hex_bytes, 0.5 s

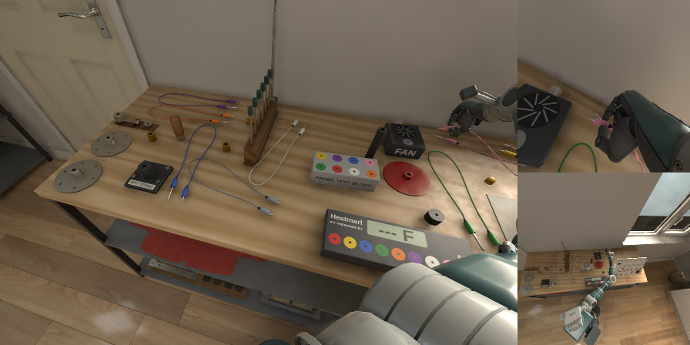R 574 460 564, -8 99 13, 35 -10 93, 1, tips 18 34 106, 18 57 108, 7 45 62, -10 43 55, -22 42 51. Base. Camera 529, 0 76 65, 100 0 0

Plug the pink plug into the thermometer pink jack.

8C875153156F34231FFFF800800800800800800800800800800800800800800800800800800
